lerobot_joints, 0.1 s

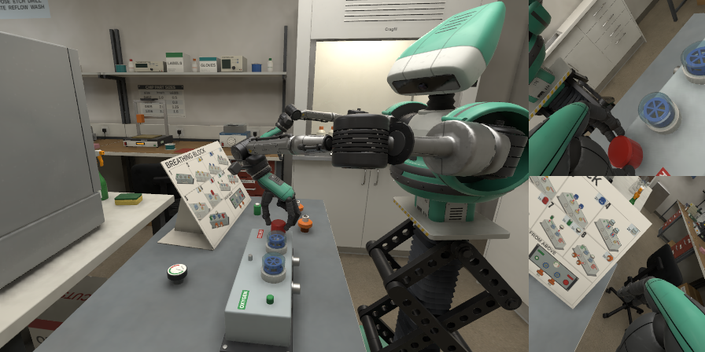R joints 98 74 -85 105 -107 65 -146, 544 -337 194, 0 0 -100, 100 0 0, 96, tips 15 -12 123, 21 106 124, 4 106 125, -13 107 122, -28 104 102. L joints 102 24 -106 72 120 -110 -148, 465 136 113, 0 -3 -100, 96 -26 1, 39, tips 16 -19 124, 24 -73 125, 6 -73 126, -10 -43 56, -22 -42 51. Torso joints 272. Base. Camera 432 799 438, 10 -95 -28, -99 -11 1
{"right_j1.pos": 98.3, "right_j2.pos": 74.3, "right_j3.pos": -85.5, "right_j4.pos": 105.1, "right_j5.pos": -107.3, "right_j6.pos": 65.2, "right_j7.pos": -145.8, "right_grip.pos": 100, "right_thumb_x.pos": 15.0, "right_thumb_y.pos": -12.0, "right_thumb_z.pos": 123.1, "right_index_x.pos": 21.1, "right_index_y.pos": 105.6, "right_index_z.pos": 124.2, "right_middle_x.pos": 4.0, "right_middle_y.pos": 106.3, "right_middle_z.pos": 125.3, "right_ring_x.pos": -12.5, "right_ring_y.pos": 106.7, "right_ring_z.pos": 121.6, "right_little_x.pos": -28.1, "right_little_y.pos": 104.4, "right_little_z.pos": 102.2, "left_j1.pos": 102.1, "left_j2.pos": 23.9, "left_j3.pos": -106.0, "left_j4.pos": 71.8, "left_j5.pos": 120.1, "left_j6.pos": -109.8, "left_j7.pos": -148.1, "left_grip.pos": 41, "left_thumb_x.pos": 16.5, "left_thumb_y.pos": -18.8, "left_thumb_z.pos": 124.5, "left_index_x.pos": 24.3, "left_index_y.pos": -72.5, "left_index_z.pos": 125.4, "left_middle_x.pos": 6.0, "left_middle_y.pos": -73.3, "left_middle_z.pos": 125.7, "left_ring_x.pos": -10.2, "left_ring_y.pos": -42.6, "left_ring_z.pos": 55.8, "left_little_x.pos": -22.0, "left_little_y.pos": -41.8, "left_little_z.pos": 51.1, "t1.pos": 271.7, "forward.pos": 0.0, "left.pos": 0.0, "turn_left.pos": 0.0}

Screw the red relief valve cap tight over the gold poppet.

{"right_j1.pos": 98.3, "right_j2.pos": 74.3, "right_j3.pos": -85.4, "right_j4.pos": 105.1, "right_j5.pos": -107.3, "right_j6.pos": 65.4, "right_j7.pos": -145.7, "right_grip.pos": 100, "right_thumb_x.pos": 14.9, "right_thumb_y.pos": -12.0, "right_thumb_z.pos": 123.1, "right_index_x.pos": 21.1, "right_index_y.pos": 105.6, "right_index_z.pos": 124.3, "right_middle_x.pos": 3.9, "right_middle_y.pos": 106.3, "right_middle_z.pos": 125.3, "right_ring_x.pos": -12.6, "right_ring_y.pos": 106.7, "right_ring_z.pos": 121.6, "right_little_x.pos": -28.2, "right_little_y.pos": 104.3, "right_little_z.pos": 102.2, "left_j1.pos": 101.6, "left_j2.pos": 30.4, "left_j3.pos": -104.6, "left_j4.pos": 73.8, "left_j5.pos": 128.6, "left_j6.pos": -100.6, "left_j7.pos": -125.8, "left_grip.pos": 54, "left_thumb_x.pos": 16.0, "left_thumb_y.pos": -12.4, "left_thumb_z.pos": 124.5, "left_index_x.pos": 23.8, "left_index_y.pos": -82.1, "left_index_z.pos": 125.4, "left_middle_x.pos": 6.0, "left_middle_y.pos": -80.9, "left_middle_z.pos": 125.7, "left_ring_x.pos": -10.2, "left_ring_y.pos": -41.6, "left_ring_z.pos": 58.8, "left_little_x.pos": -21.5, "left_little_y.pos": -40.4, "left_little_z.pos": 53.6, "t1.pos": 271.0, "forward.pos": -0.1, "left.pos": 0.2, "turn_left.pos": 0.0}
